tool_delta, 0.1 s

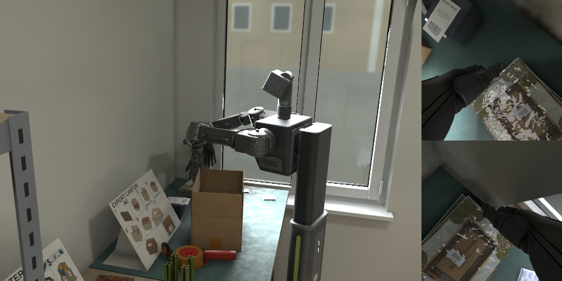R -21 762 2295, -18 77 -62, 22 64 73, 34, tips 57 74 72, 28 115 87, 5 124 91, -18 117 87, -39 98 76. L -62 762 2163, 19 77 61, 22 -64 73, 34, tips 58 -74 73, 28 -116 86, 5 -126 90, -18 -117 87, -40 -98 76. Base. Camera 1714, 1 26 96, 100 -2 0

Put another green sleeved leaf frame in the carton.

R501510511500501501498t500500500i499498502m500496503r500497503l500498502 L502491513500499501497t500500500i500503503m500503503r500503503l500501500 B500500500
